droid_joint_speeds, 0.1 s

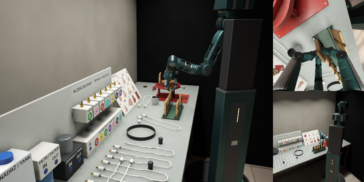R joints -86 15 98 -40 -107 -109, 168 365 140, -3 -5 -100, -100 0 3, 6, tips 0 -7 150, 17 10 152, -7 4 147. Torso joints 841. Base. Camera -1422 967 637, 94 -20 -29, -21 -98 -1

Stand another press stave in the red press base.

[0.30, 0.31, -0.56, -0.55, -0.31, 0.90, 1.00, 0.000, 0.000, 0.000, 0.000, 0.000, 0.000, 0.000, 0.000, 0.000, 0.000, 0.000, 0.000, 0.00]
